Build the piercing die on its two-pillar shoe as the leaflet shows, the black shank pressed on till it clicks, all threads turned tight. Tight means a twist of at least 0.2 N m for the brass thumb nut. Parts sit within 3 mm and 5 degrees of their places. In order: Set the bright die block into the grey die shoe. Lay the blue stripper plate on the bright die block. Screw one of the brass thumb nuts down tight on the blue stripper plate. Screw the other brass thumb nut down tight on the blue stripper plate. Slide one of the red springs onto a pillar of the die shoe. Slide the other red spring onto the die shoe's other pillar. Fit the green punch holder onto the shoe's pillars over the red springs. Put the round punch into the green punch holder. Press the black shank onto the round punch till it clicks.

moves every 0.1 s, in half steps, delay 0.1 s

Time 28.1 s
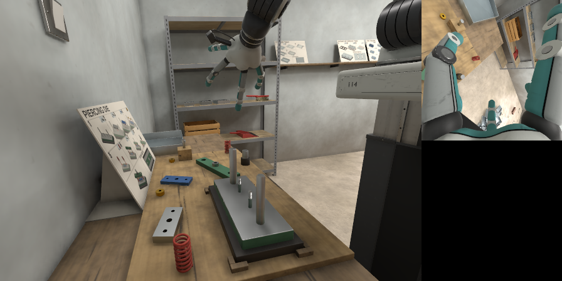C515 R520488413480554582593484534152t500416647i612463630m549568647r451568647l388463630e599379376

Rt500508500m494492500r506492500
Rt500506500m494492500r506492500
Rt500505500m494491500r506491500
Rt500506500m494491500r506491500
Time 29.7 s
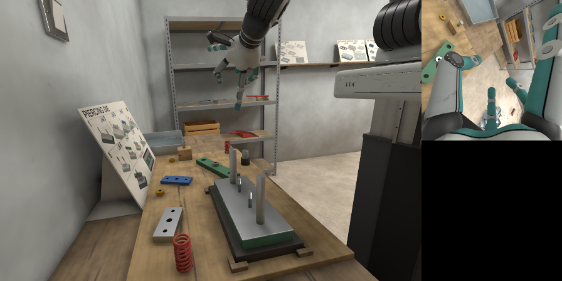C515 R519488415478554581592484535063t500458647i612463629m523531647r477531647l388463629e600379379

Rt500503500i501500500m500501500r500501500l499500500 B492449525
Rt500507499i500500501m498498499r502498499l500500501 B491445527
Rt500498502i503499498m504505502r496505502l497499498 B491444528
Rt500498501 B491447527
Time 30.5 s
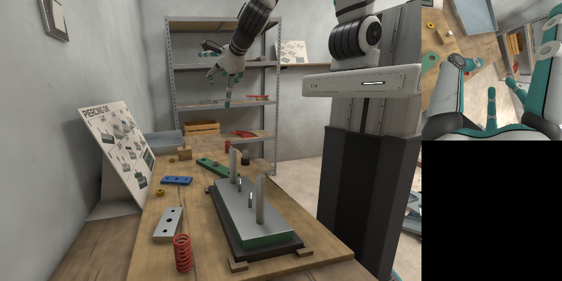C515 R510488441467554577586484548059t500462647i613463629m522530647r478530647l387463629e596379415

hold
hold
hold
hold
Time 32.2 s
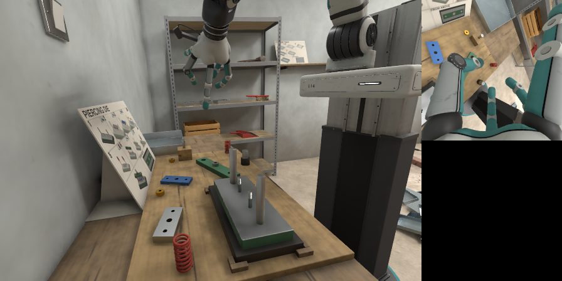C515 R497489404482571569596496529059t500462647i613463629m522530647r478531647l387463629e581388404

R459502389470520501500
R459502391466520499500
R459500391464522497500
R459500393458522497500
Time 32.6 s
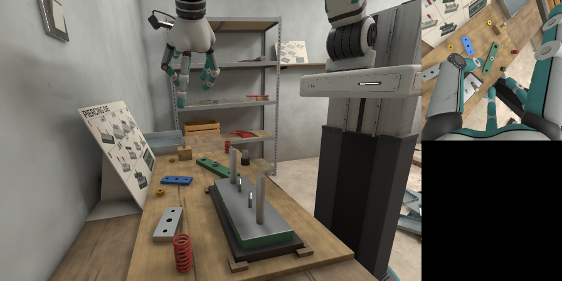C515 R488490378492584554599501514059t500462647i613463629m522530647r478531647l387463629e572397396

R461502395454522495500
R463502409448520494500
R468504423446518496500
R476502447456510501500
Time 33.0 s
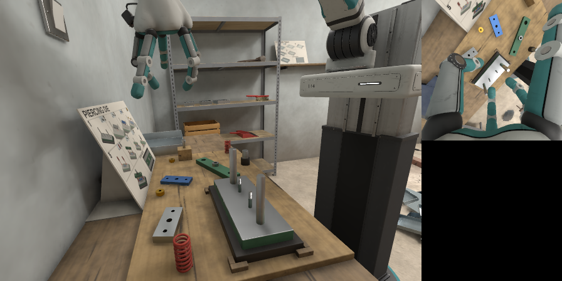C515 R480492354502597524600499498059t500462647i613463629m522530647r478531647l387463629e563408392

R487504468470502507500
R496500486484500506500
hold
hold
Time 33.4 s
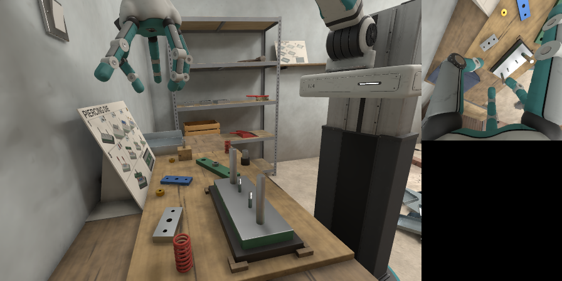C515 R476493344500600501600500494059t500462647i613463629m522530647r478531647l387463629e562407394

R500498506498500500500
R500498504
hold
hold
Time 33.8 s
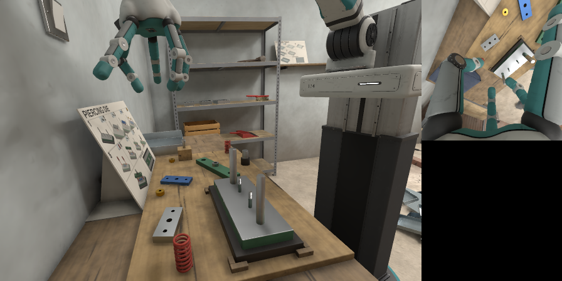C515 R476493344500600500600500494059t500462647i613463629m522530647r478531647l387463629e562407394

R502504504e498508500
R502516504e498520500
R500528504e498534500
R500538504e498542498
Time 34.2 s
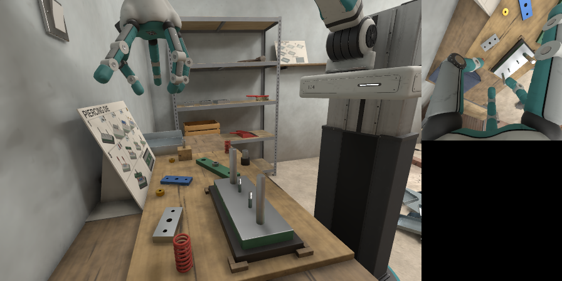C515 R476494344500600500600500494059t500462647i613463629m522530647r478531647l387463629e562409394

R502548504e498544498
R502548504e498544498
R502540502e498544498
R500536502e498544498
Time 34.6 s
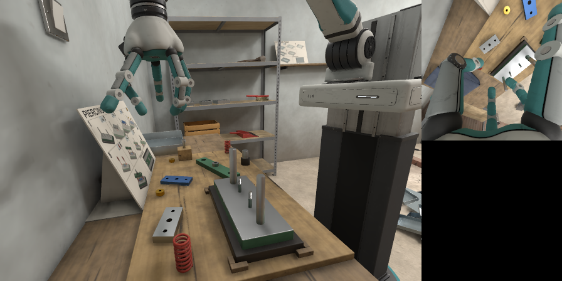C515 R476505344500600500600500494059t500462647i613463629m522530647r478531647l387463629e562418394

R500538502e498542498
R502534504e498540500
R502534504e500540500
R502536504e498542498
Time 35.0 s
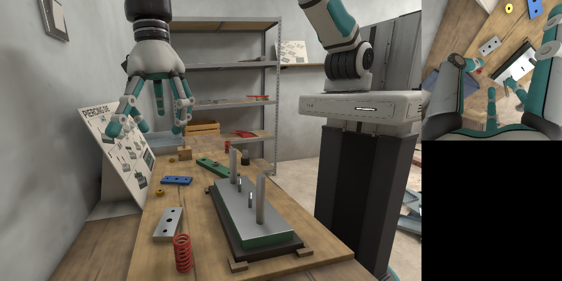C515 R476513344500600500600500494059t500462647i613463629m522530647r478531647l387463629e562426394

R500538502e498544498
R500538502e498544498
R502536502e498542498
R502536504e500542500
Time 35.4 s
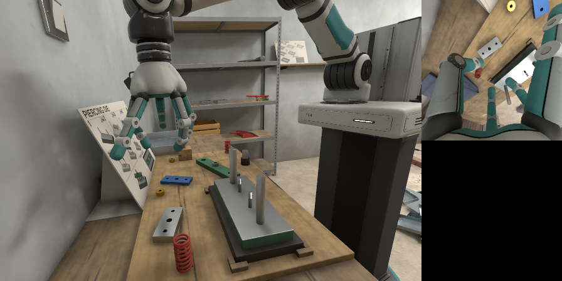C515 R476522344500600500600500494059t500462647i613463629m522530647r478531647l387463629e562435394

R502540504e498544500
R500538502e498544498
R500532502e498542498
R502524502e500538500
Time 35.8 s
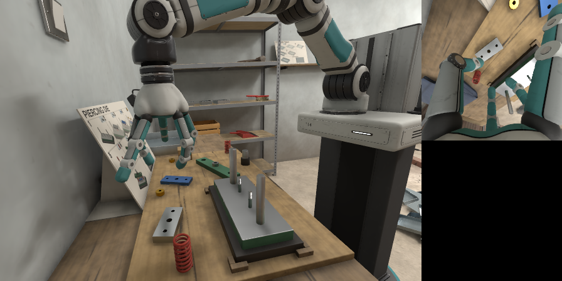C515 R476531344500600500600500494059t500462647i613463629m522530647r478531647l387463629e562444394

R502512504e500524500
hold
hold
hold
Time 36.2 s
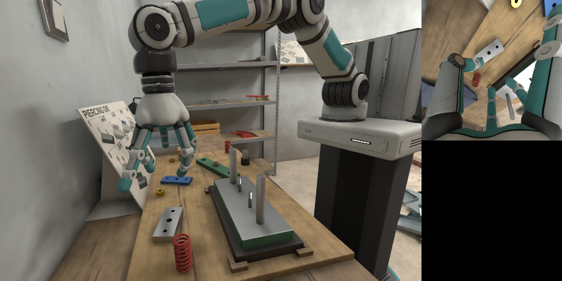C515 R476534344500600500600500494059t500462647i613463629m522530647r478531647l387463629e562449394

hold
R500502502
R500518502
R500538502
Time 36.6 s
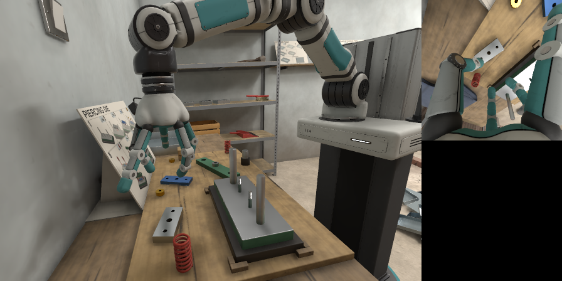C515 R476534344500600500600500494059t500462647i613463629m522530647r478531647l387463629e562449394

R498550502
R496552500
R496550500
R496550500
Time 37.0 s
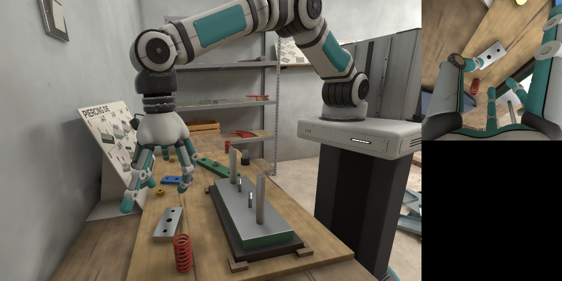C515 R475544344500600500600500494059t500462647i613463629m522530647r478531647l387463629e560452393

R494550500
R496550502
R498550502
R500550502
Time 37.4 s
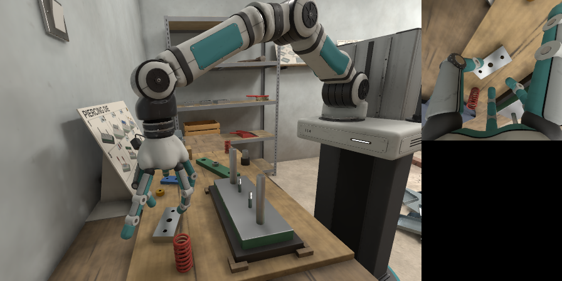C515 R474556344500600500600500494059t500462647i613463629m522530647r478531647l387463629e557457392

R500544502
R500536502
R500520502
hold
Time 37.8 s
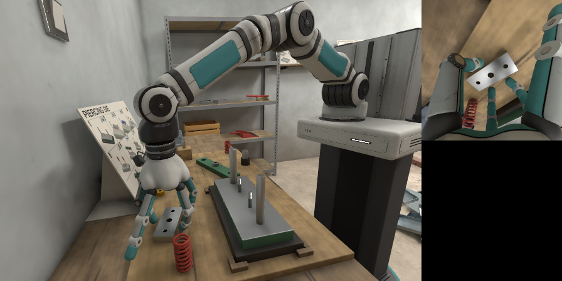C515 R474566343500600500600500494059t500462647i613463629m522530647r478531647l387463629e555462390

hold
hold
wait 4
R500498504t500502500m498498500r502498500
Rt500505500m496495500r504495500
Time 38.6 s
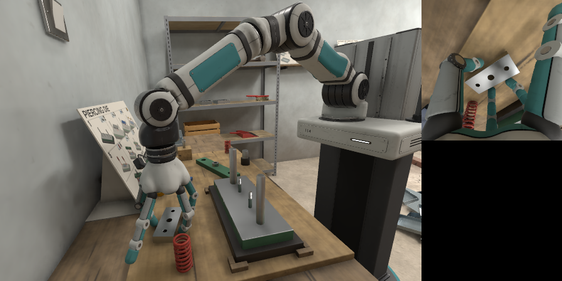C515 R474567343500600500600500494059t500462647i613463629m522530647r478530647l387463629e554462390

R500498502t500508500m494493500r506493500
Rt500505500m496495500r504495500
Rt500505500
Rt500506497m497495497r503495497l501500501
Rt500516492i497501503m492487493r508487493l503501503
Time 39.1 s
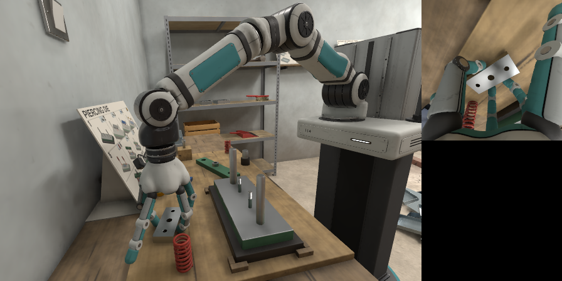C515 R474567344500600500600500494047t500469647i613463629m518526648r482526648l387463629e554462390

Rt500524486i494502505m487480488r513480488l506502505
R500492502t500526486i494502506m487479488r513479488l507502506
R502472504i494502505l506502505
R506446504500498500500i494502505m490480489r510480489l506502505
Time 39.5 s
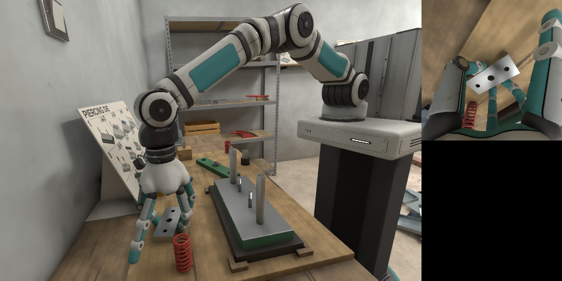C515 R474567344500600500600500494042t500471646i607465634m515524646r485524646l393465635e554462390

R522420505500494500500i494502505l506502505
R540406509500490500500i494502504l506502504
R558408512500486500500m491479489r509479489l503501502
R574420514500486500500
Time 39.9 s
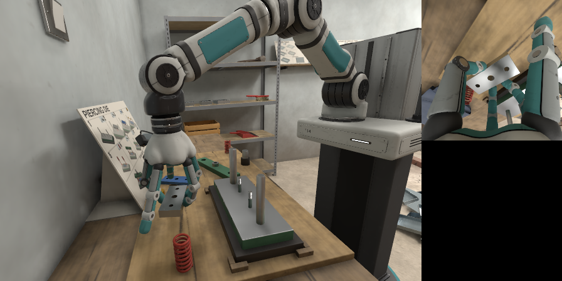C515 R479550345500600500600500499041t500471646i600468640m515524646r485524646l401468641e560452393

R589438515500486500500i496501502m492479489r508479489
R597454517500484500500i495502503
R601472519500486498500
R599486519500488498500i495502502
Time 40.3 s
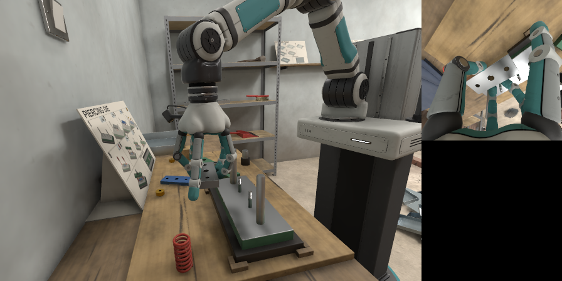C515 R499539348499600500599501511041t500470646i595469642m515524646r485524646l403468642e575435399

R589502517500490498500
R572512514500492500500i497501501m493478489r507478489
R544520511i498501501
R518520505500498498500
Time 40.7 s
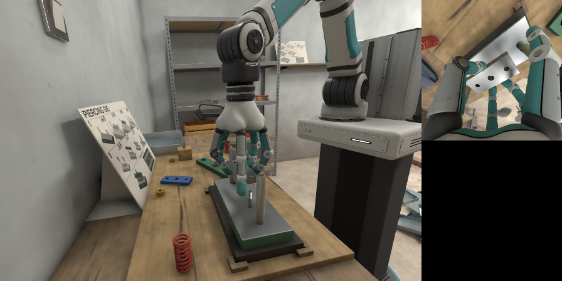C515 R517541350499600500598501517041t500470646i591471644m515524646r485524646l403468642e587427403

R504510504
hold
R502494502m494478490r506478490
hold
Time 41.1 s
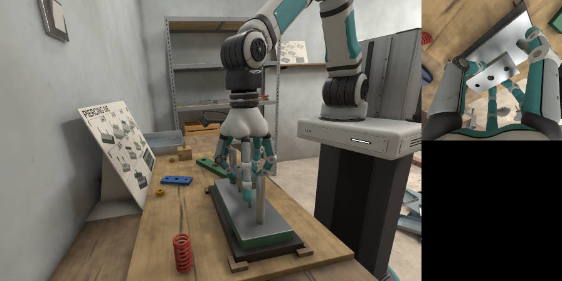C515 R518543351500600500598500518041t500470646i589471645m515524646r485524646l403468642e587427403

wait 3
Rm495478490r505478490
R500496504
R500504504
R502512504
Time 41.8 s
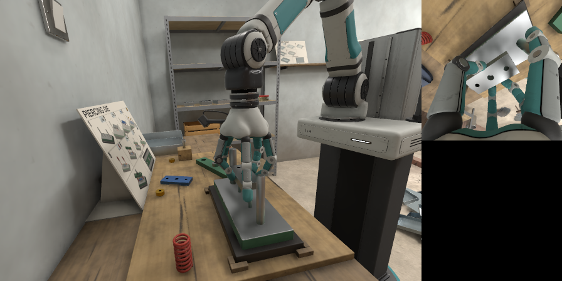C515 R518544351500600500598500518041t500470646i589471645m515523646r485523646l403468642e587427403

R502510504
R502506504t500526485m496478490r504478490
R502506504
R502508502
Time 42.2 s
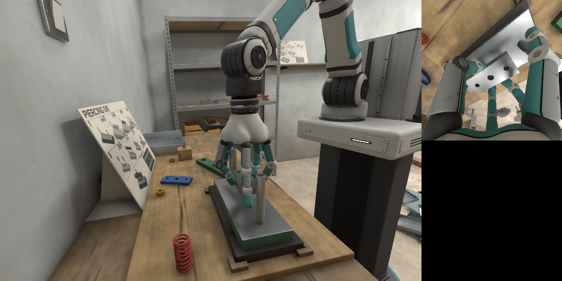C515 R518547351500600500598500518041t500469646i589471645m516523646r485523646l403468642e586428402

R500504502
Rt500527485m497478490r502478490
hold
R500494502500500502500
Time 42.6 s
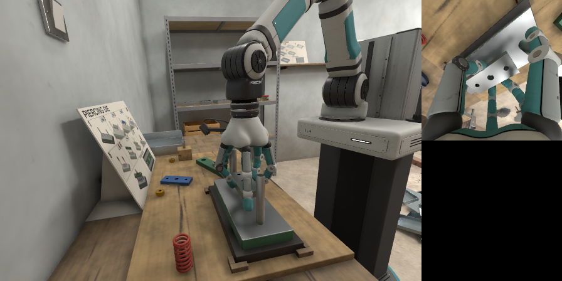C515 R518548351500600500598500518041t500469646i589471645m516523646r485523646l403468642e585428402

hold
hold
R500506502
R500518502
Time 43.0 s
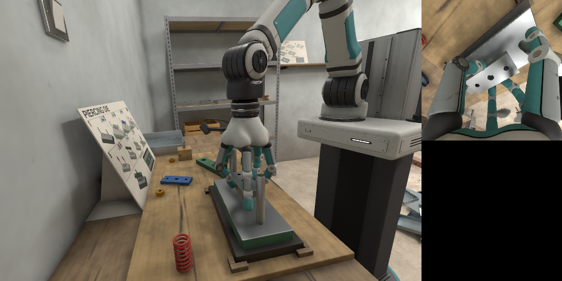C515 R518548351500600500598500518041t500469646i589471645m516523646r485523646l403468642e585428402

R500524502m498478491r501478491
R500522502
R502524504
R500530504
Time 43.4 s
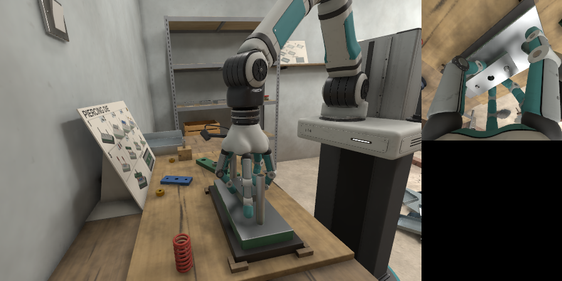C515 R518552351499600499598501518041t500470646i589471645m516523646r485523645l403468642e584429400

R500530504t500526487m488482489r512482490
hold
hold
R500504502
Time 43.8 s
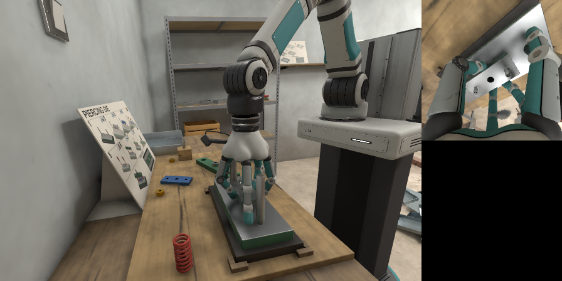C515 R518557351500600500598500518040t500470646i589471645m514524645r487524645l403468642e582430399

R502496504t500519491m493485493r507485493l498499499
Rt500506498m497494498r502494498l499500500
Rt500499500m501500500r499500500
R502496502l501500501
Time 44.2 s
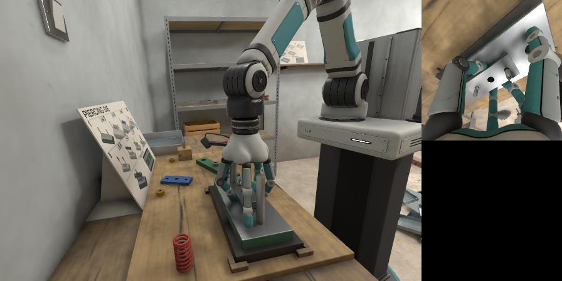C515 R518557351499600500598501518042t500469646i589471645m514525646r487525646l402468641e582431399

Rt500500499m501500500r499500500
Rt500500499m501500499r499500499
Rt500498500i502499499m502502500r497502500l498500499
Rt500497500m503503500r497503500
hold
